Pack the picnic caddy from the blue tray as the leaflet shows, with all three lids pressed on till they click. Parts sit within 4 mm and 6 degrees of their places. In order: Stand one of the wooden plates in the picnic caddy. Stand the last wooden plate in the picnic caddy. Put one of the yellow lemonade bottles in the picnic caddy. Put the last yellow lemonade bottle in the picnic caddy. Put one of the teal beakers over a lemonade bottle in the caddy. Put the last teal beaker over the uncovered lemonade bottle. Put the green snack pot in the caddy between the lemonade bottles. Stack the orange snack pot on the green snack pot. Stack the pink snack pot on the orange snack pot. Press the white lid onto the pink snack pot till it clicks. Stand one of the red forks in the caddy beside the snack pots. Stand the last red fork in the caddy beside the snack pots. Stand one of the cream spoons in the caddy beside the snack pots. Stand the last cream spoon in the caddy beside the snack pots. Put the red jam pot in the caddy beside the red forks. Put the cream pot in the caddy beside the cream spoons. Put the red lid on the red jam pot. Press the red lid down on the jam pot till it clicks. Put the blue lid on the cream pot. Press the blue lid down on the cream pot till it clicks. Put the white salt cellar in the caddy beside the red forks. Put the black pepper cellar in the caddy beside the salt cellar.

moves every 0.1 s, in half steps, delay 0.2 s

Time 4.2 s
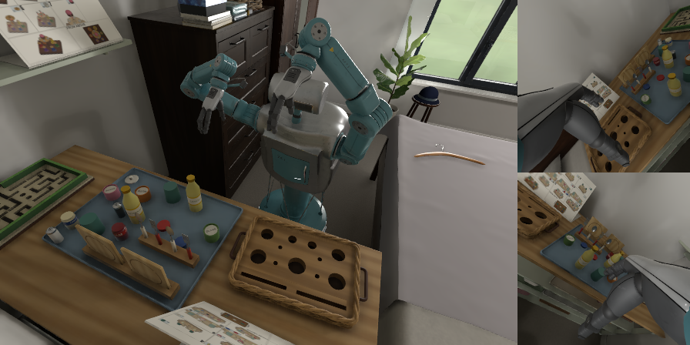C541 R464629472500600500447500415096t515488623i521606624m504606625e432618537 L523586411500600500553500585096t515512623i521394624m504394625e588587419

hold
R502494501 L501494503
R501482503e497494484 L503480505e502484507
R503466505497500501500e494486479 L505464506497500501500e505468512
R503452505e498476479 L504452508e501460517
R501446503e503470478 L501448503e493460521
R500454500e503468484 L499454497e493462517
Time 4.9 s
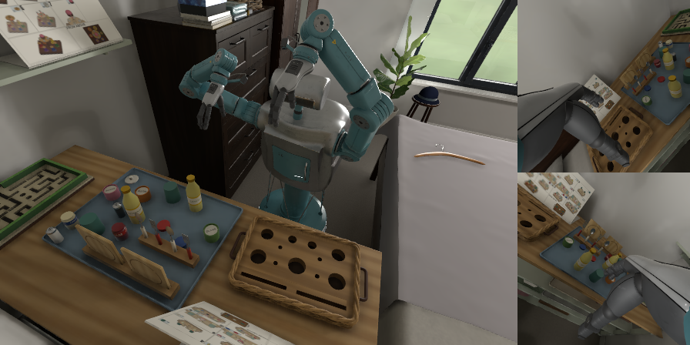C541 R464622473500600499447499415096t515488623i521606624m504606625e432614533 L524579413500600499553501585096t515512623i521394624m504394625e589581422

R500458500e505468491 L500458500e496464513
R500460500e504468493 L500460500e498464512
R501462498e506468495 L499460497e498464512
R499464497e507468498 L499464497e497466510
R499464497e506468500 L499464497e497468510
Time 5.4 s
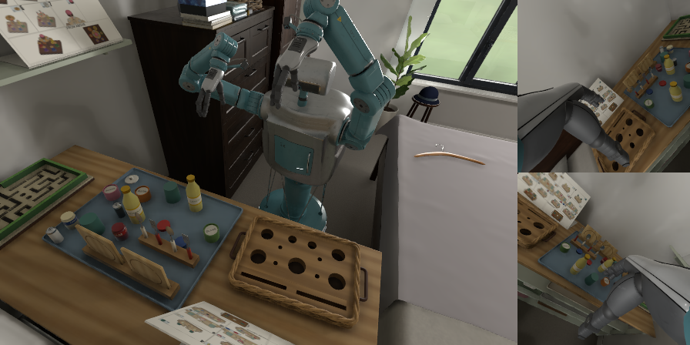C541 R464610473500600499447499415096t515488623i521606624m504606625e433606530 L524567412500600499553501585096t515512623i521394624m504394625e587571426

R499466497e506468502 L497466497e495468509
R497474497502500501500e506470508 L495476494502500501500e499472502
R497488495e502482507 L495490494503500499500e501484496
R499500496501500498500
R499502497 L499502497
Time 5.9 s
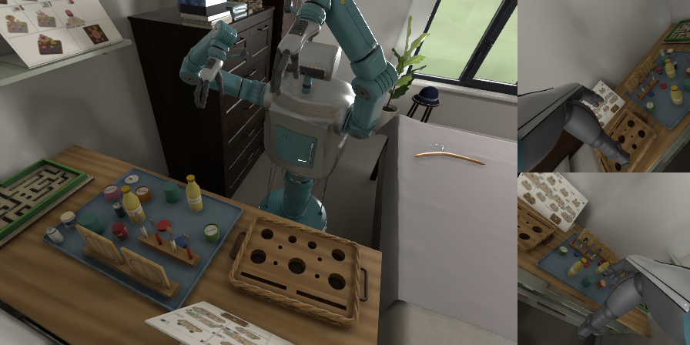C541 R464602472500600500447500415096t515488623i521606624m504606625e434598531 L523560412500600500553500585096t515512623i521394624m504394625e587563427

hold
hold
R501498503
B502500506
B507500517
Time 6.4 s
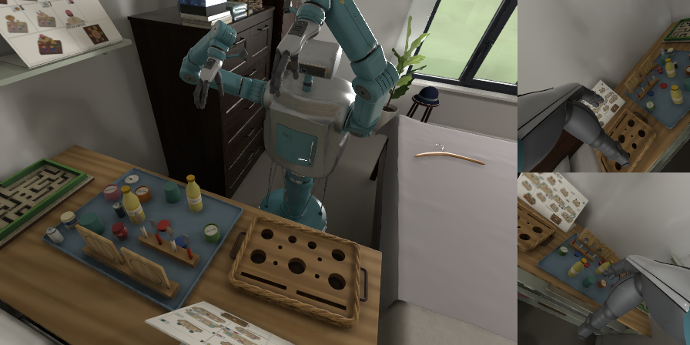C541 R464603472501600500447500415096t515488623i521606624m504606625e434599531 L523560411500600500553500585096t515512623i521394624m504394625e586563427

B513501531
B518501544
B522502556
B526502564
B528502569
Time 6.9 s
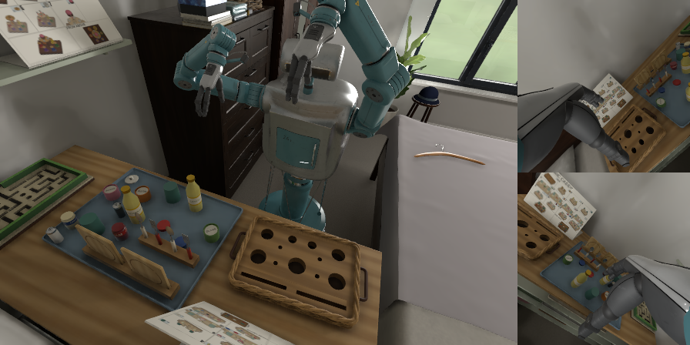C541 R469603451501600500459500409096t515488623i521606624m504606625e431599506 L535560399500600500541500591096t515512623i521394624m504394625e596563423

B528502571
B528503570
B527503566
B524502560
B520501551
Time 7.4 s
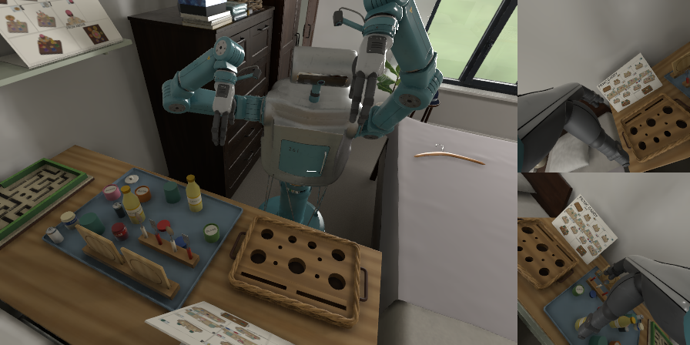C541 R487603411500600501485501401096t515488623i521606624m504606625e436599455 L565560379500600500515500599096t515512623i521394624m504394625e617563418

B516501540
B511501527
B505500513
hold
hold
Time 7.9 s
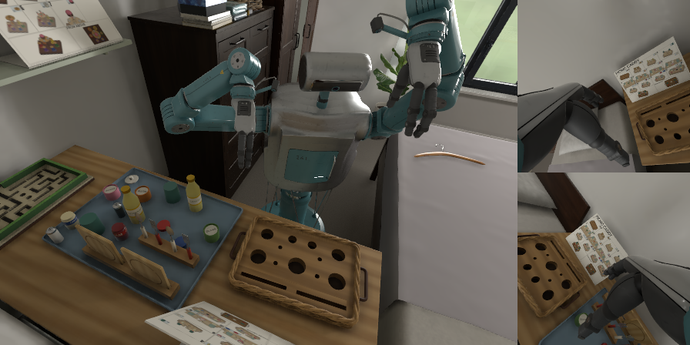C541 R500603393500600501498501400096t515488623i521606624m504606625e444599430 L582560372500600501502499600096t515512623i521394624m504394625e628563419

hold
hold
hold
hold
R481508486500502500500t500504501i500497501m500496500e485504520 L515508505
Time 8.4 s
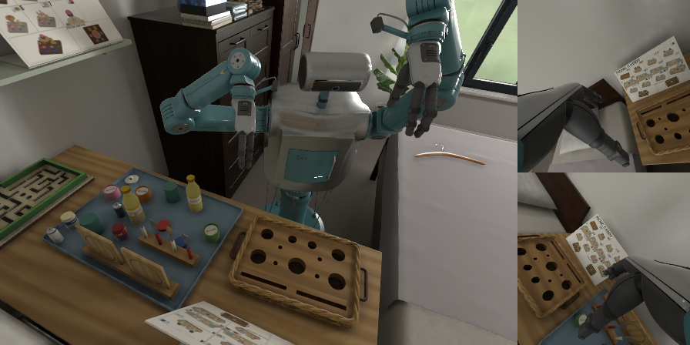C541 R499603394500600500498500400096t515488623i521606624m504606625e443599430 L581560373500600500502500600096t515512623i521394624m504394625e628563419

R461518471500504500500t500509501i500491501m500491500e475506540 L531518508
R444528457500508500500t500510501i500489501m500488500e472516542 L543524509e561510498
R432532449500510500500t500513500i500488500m500488500e475528532 L549526511e570506510
R426536443500512500500t500512500i500489500m500488500 L555528513e576504520
R424538442500512500500t500512500i500489500m500488500 L558532514e576512518
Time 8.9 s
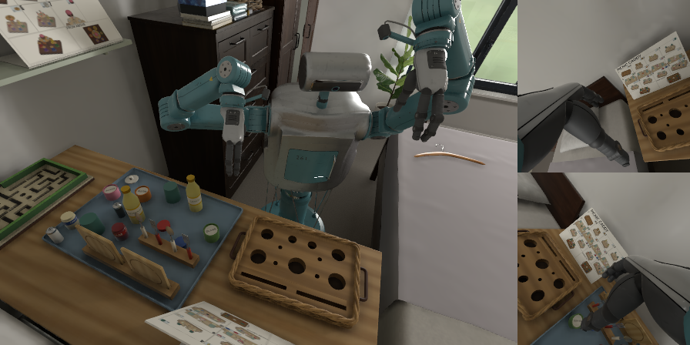C541 R488608385501600501493501400079t515500624i521593626m504594625e438602438 L589565375500600500502500600096t515512623i521394624m504394625e640565419

R422538442497514501500t500513500i500489500m500488500 L563534514e574522513
R422536442497514501500t500512500i500489500m500488500 L567536515
R424536440499514502500t500510500i500488500m500488500 L569538515
R424536440499516502500t500509500i500495500m500495500 L570538516
R424536442497516501500t500502500i500494500m500495500 L570538516
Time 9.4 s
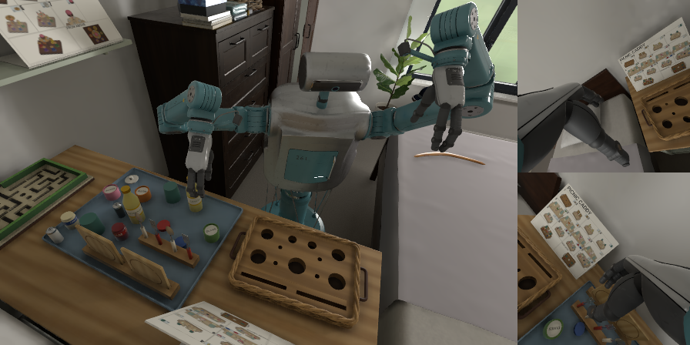C541 R468618369500600501480501402042t515518624i521575626m504575625e435609441 L606574379500600500502500600096t515512623i521394624m504394625e660572423

R422538442498516499500t500503500m500497500 L570538518
R423538440498514499500t500503499i500496499m500498499 L568536517
R424538440497514501500t501514497i500490498m500495499 L567536515e557538533
R426542441499512502500t500502500i500498500m500499500 L565536514
R431548445499510502500t501508499i500495499m500497500 L562532516
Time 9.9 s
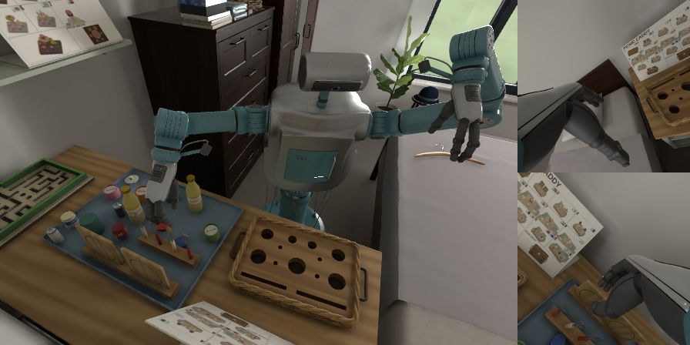C541 R447628353501600500467501406027t515526624i521567625m504569625e435613438 L625584384500600500502500600096t515512623i521394624m504394625e677583429

R440556452497510501500t499494502i500505501m500502501 L557530512
R452562460497508501500 L551528512
R469558473t499494501 L543524509
R484548484t500498500 L536518507
R494528494 L522510505
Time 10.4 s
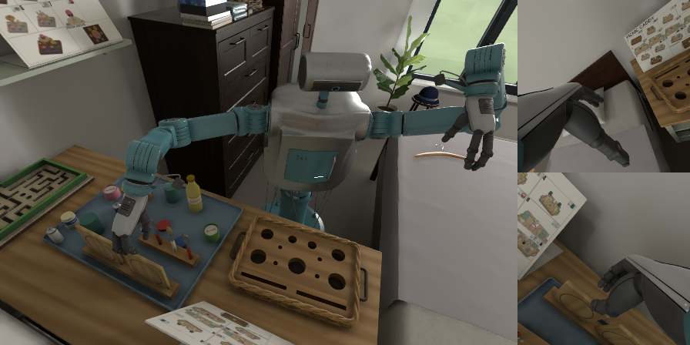C541 R432643342500600501460500408029t515525625i521569625m504569626e438617433 L640592387500600500502500600096t515512623i521394624m504394625e687593437

hold
R502502501
hold
R500502500 L500500500
R500514500
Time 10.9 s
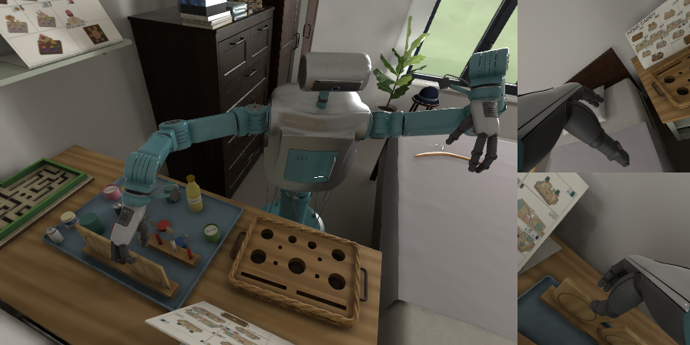C541 R431647341500600500460500408030t515525625i521569625m504570626e437618434 L642594388500600500502500600096t515512623i521394624m504394625e689595439

R499530502t500504500i500497500m500497500
R499542502t500506500i500495500m500494500
R499546502i500494500
R502540501t500505500i500494500m500494500
R502530501t500504500i500494500m500494500
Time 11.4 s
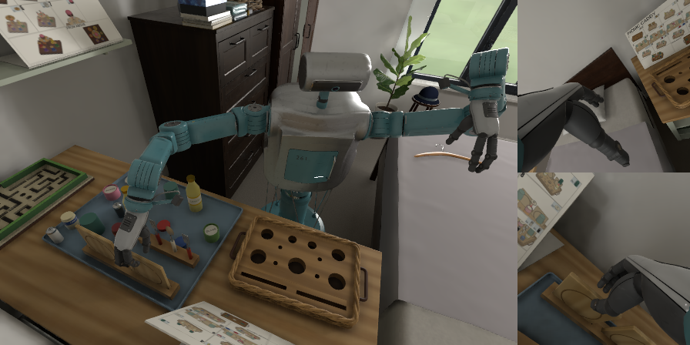C541 R431655342500600500460500408020t515529625i521565626m504565626e437621435 L642594388500600500502500600096t515512623i521394624m504394625e689595439

R500516500t500505500i500494500m500494500
Rt500505500i500494500m500494500
Rt500505500i500494500m500494500
Rt500500499i500498500m500496500
Rt501516494i499490496m500495497
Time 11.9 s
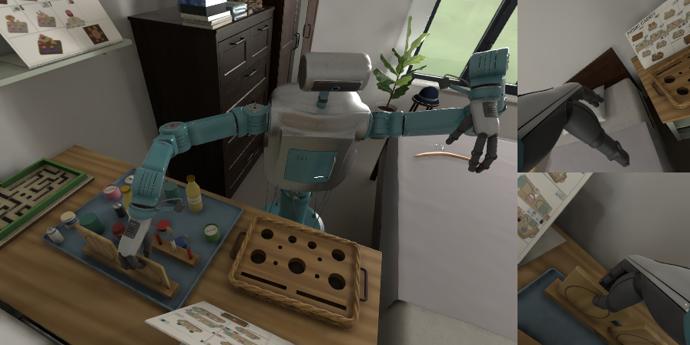C541 R431659342500600500460500408007t515534625i521557626m504557626e436622436 L642594388500600500502500600096t515512623i521394624m504394625e689595439

Rt504531486i499481491m500491494
Rt505540478i498475486m501488492
Rt505539479
R500496500t504540478m501488494
R500486500t505539479i496475487
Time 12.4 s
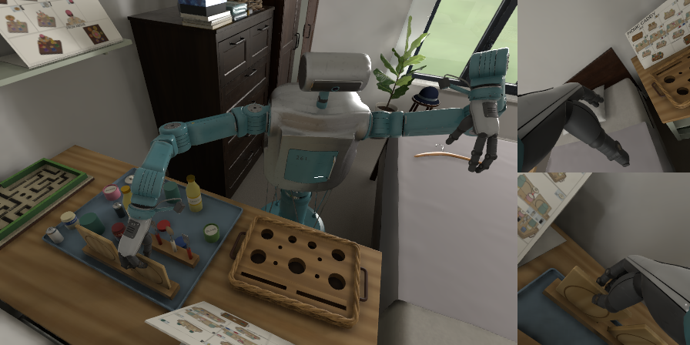C541 R431659342500600500460500408004t516536624i523554625m505555625e436623436 L642594388500600500502500600096t515512623i521394624m504394625e689595439

R500470500e501482496
R502456501
R506446500
R522442497
R542442494
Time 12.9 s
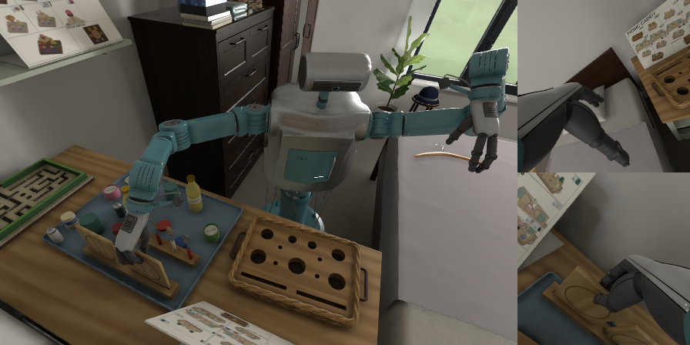C541 R432651342500600500460500408004t514537624i521555626m505556625e437619435 L642594388500600500502500600096t515512623i521394624m504394625e689595439

R569452493
R592466489500498500500
R603482486
R607490486501498498500
R609494486501496498500t507538480i498473486m500486493e529490461
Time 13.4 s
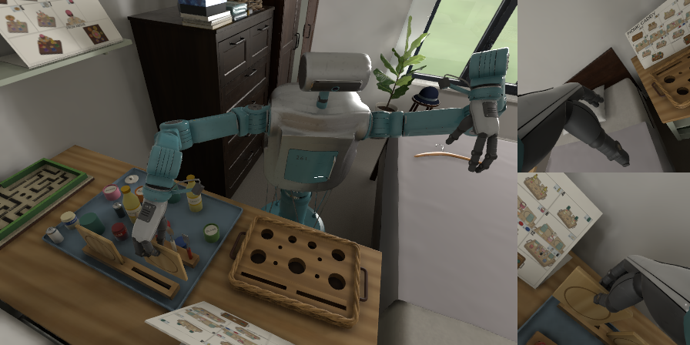C541 R451640339500600500461500408004t514537624i521555626m505556625e441616428 L642594388500600500502500600096t515512623i521394624m504394625e689595439

R609496488e532488460
R609498488500496500500e537490457
R609500486e542494454
R609496486500496500500e549490452
R609496486e556490450
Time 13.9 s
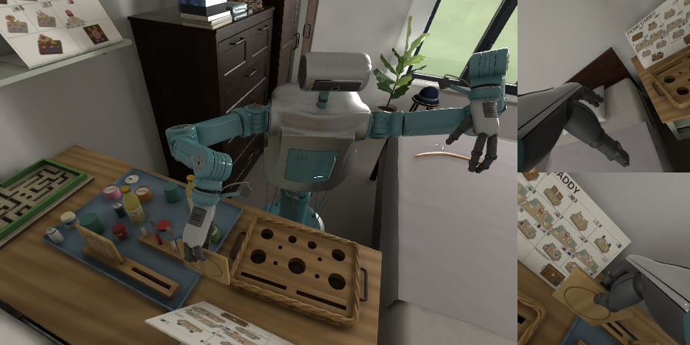C541 R481639336500600500464500407004t514537624i521555626m505556625e450614417 L642594388500600500502500600096t515512623i521394624m504394625e689595439

R609496486500496500500e559490454
R609498486e565490453
R609496488500498500500e570490457
R609496488500496500500e573490460
R609496486e581490463
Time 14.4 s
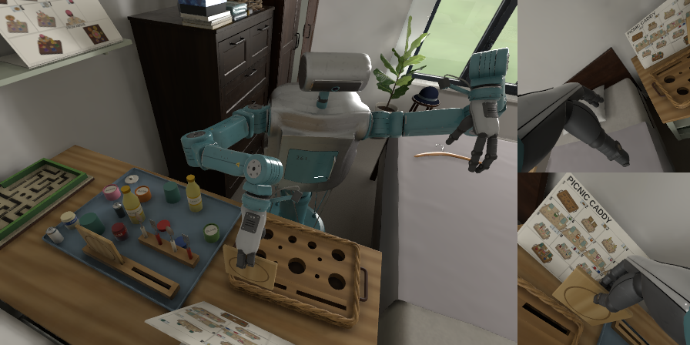C541 R510639333500600500466500406004t514537624i521555626m505556625e467611405 L642594388500600500502500600096t515512623i521394624m504394625e689595439

R607498486500496500500e584490468
R609496486t508538479i498473485e588488475
R607500488498498499500
R600508488498498499500
R590518489
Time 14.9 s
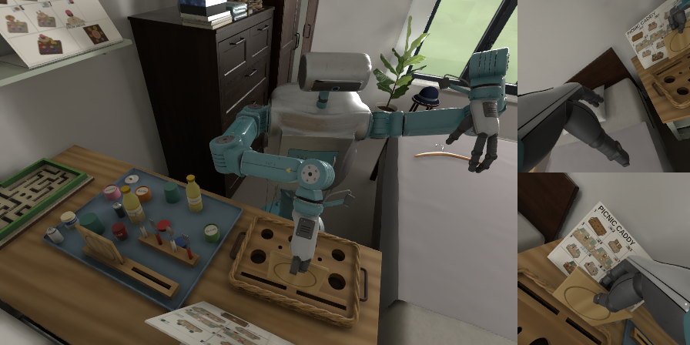C541 R539638329500600500469500405003t515537624i521555626m505556625e491608397 L642594388500600500502500600096t515512623i521394624m504394625e689595439

R569530493
R548538494
R522538497501498498500
R507532498
R498518499
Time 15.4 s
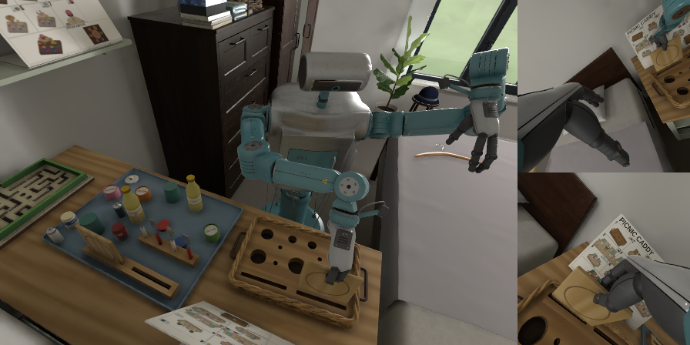C541 R556646328500600500470500405003t515537624i521555626m505556625e506612395 L642594388500600500502500600096t515512623i521394624m504394625e689595439

hold
R499500502
hold
R500502500497500501500
R502508501495500503500
R502516501493500502500
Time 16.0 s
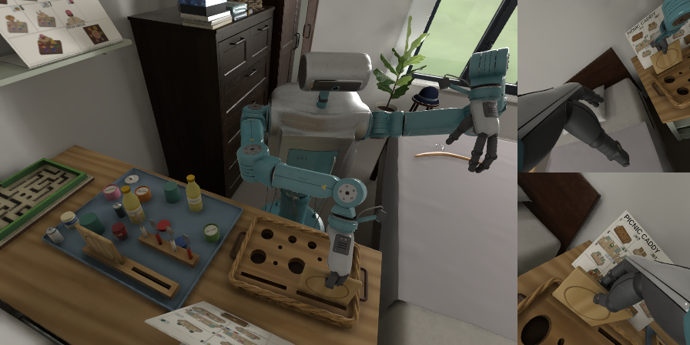C541 R556649328500600500470500405003t515537624i521555626m505556625e505613395 L642594388500600500502500600096t515512623i521394624m504394625e689595439

R500518500495500503500
R500518500497500501500e496502499
R500522500
R500526500
R500526500
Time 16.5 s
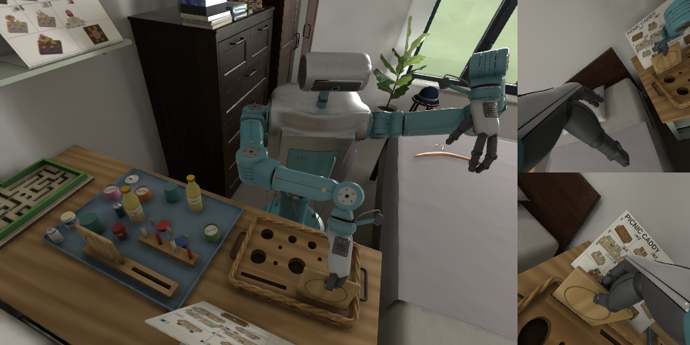C541 R556653328499600496470495405003t515537624i521555626m505556625e504615395 L643594388500600500502500600096t515512623i521394624m504394625e689595439

R500522500
R500512500
hold
hold
R500500500t504520492i499486494m500493497
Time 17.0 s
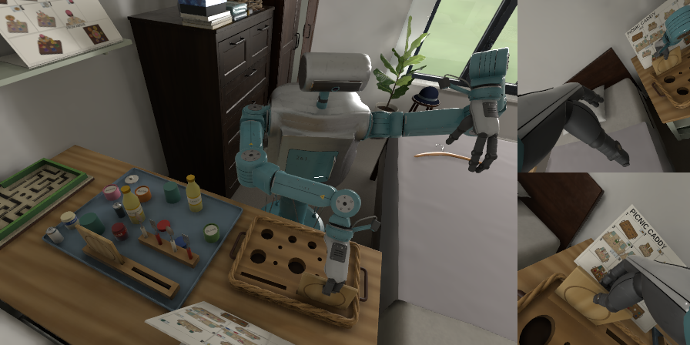C541 R556658328499600496470496405004t515537624i521555626m505556625e503618394 L642594388500600500502500600096t515512623i521394624m504394625e689595439

Rt501500500i500499500m500499500
R500498500t500499500i500501500m500501500
Rt500499500i500501500m500502500
Rt500499499i500502499m500502499
Rt500498499i500502499m500503499
Rt500493500i500509500m500508500
Ri500508500m500507500
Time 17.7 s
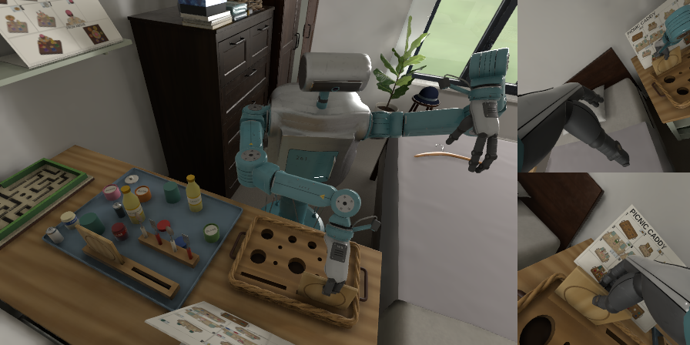C541 R556658328499600496470496405009t515534624i521558625m505558625e503618394 L642594388500600500502500600096t515512623i521394624m504394625e689595439

Rt500496500i500505500
Rt500499500
hold
hold
hold
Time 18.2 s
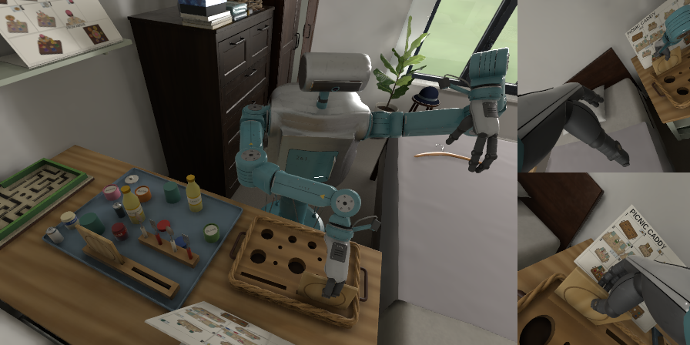C541 R556658328499600496470496405023t515528624i521566625m505565625e503618394 L642594388500600500502500600096t515512623i521394624m504394625e689595439

hold
hold
R500474500
R496444501t500497500i500503500m500503500
R480426504i500504500m500504500
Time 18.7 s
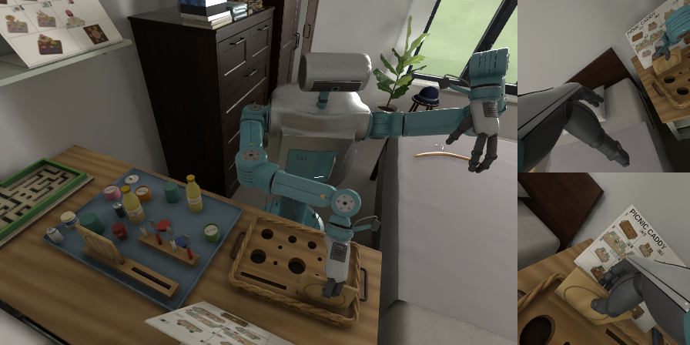C541 R556658328499600496470496405023t515528624i521566625m505566625e503617394 L642594388500600500502500600096t515512623i521394624m504394625e689595439

R455426509t500497500
R426446514e432470510
R402468519500502500500
R390488522
R390500522503502499500
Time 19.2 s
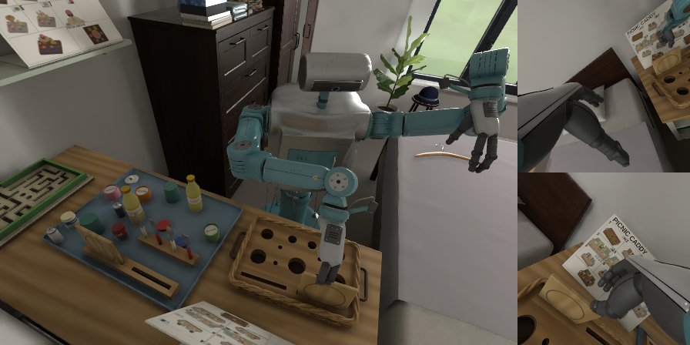C541 R544641330499600496470495405030t515525624i521569625m505569625e490610397 L642594388500600500502500600096t515512623i521394624m504394625e689595439

R390506522
R390506522502502501500e412508539
R390506522e417504545
R390504522502502501500e422506549
R390506522503504499500e427510552
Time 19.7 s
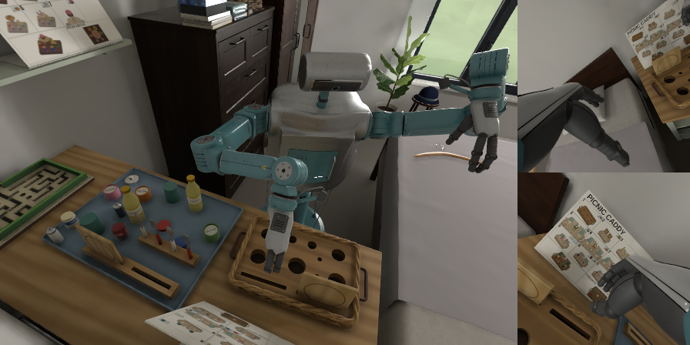C541 R514641335499600496468496405030t515525624i521570625m505569625e464612406 L642594388500600500502500600096t515512623i521394624m504394625e689595439

R391504520
R390504522502502501500
R390506522502502501500
R390506522502504501500
R390504522
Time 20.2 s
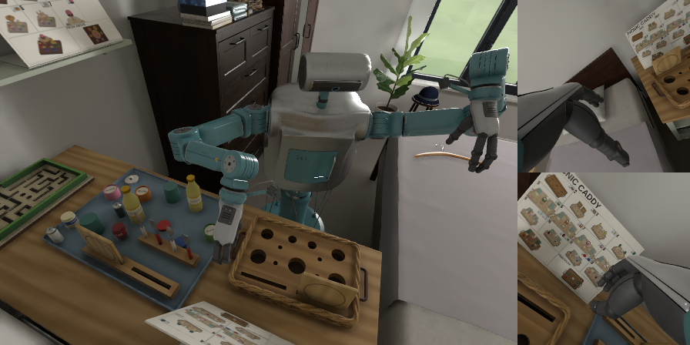C541 R485642341499600497466497406030t515525624i521570625m505569625e446616421 L642594388500600500502500600096t515512623i521394624m504394625e689595439

R390506522500504500500e460502561
R390506522e468500555
R390504522502502501500e474502550
R390506522502502501500
R390508522
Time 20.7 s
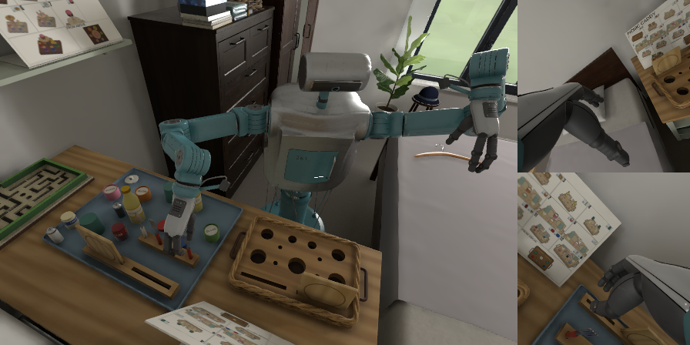C541 R455644347499600498464498407030t515525624i521570625m505569625e436617436 L642594388500600500502500600096t515512623i521394624m504394625e689594439

R390504522500504500500
R390504522
R390504522502502501500
R391506520502502501500
R390506522
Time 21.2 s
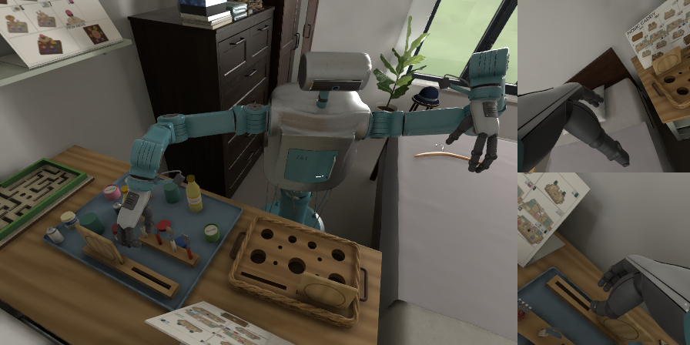C541 R425645352500600499462499408030t515525624i521570625m505569625e432618445 L642594388500600500502500600096t515512623i521394624m504394625e689595439

R393506521500502500500
R402504519
R419502516
R439502512499502502500
R467502506
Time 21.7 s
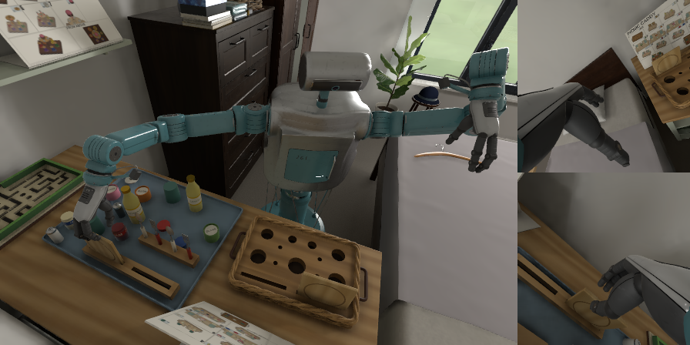C541 R397647358501600500461500408030t515525624i521570625m505569625e433618443 L642594388500600500502500600096t515512623i521394624m504394625e689595439

hold
hold
hold
R499516502
R499532502t500503500i500497500m500498500e494504513
